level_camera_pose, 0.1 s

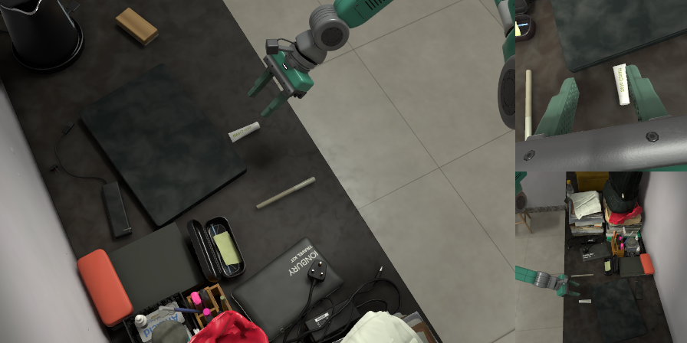R -1 1162 706, -62 69 -37, -49 3 87, 50. Base. Camera 2050, -1 91 42, 100 1 0
R500790427438569463451503587050 B500500500

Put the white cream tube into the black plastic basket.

R502799431435569468456501590044
